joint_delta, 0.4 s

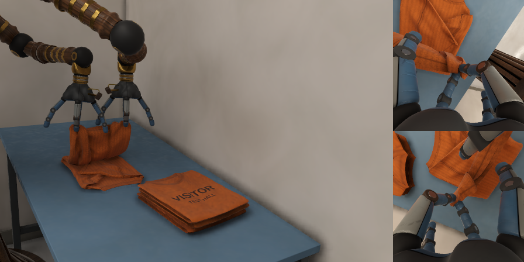R joints 86 67 -118 117 57 -85 2, 449 -432 1007, -10 -7 -99, 78 62 -12, 0, tips 0 -21 177, 115 0 177, 1 -3 177, -116 0 177. L joints -19 46 -83 89 54 -92 142, 272 -318 1006, -15 0 -99, -78 -61 12, 0, tips 0 16 177, 115 0 177, -1 -4 179, -115 0 177. Torso joints 614. Base. Camera -888 -1378 1489, 87 39 -30, 43 -90 7

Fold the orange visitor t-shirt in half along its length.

R551495460475470556457500t500525484i501500500m500464468r500500500 L436499503428483549509499t500473482i500500500m500542464r500500500 B500500500
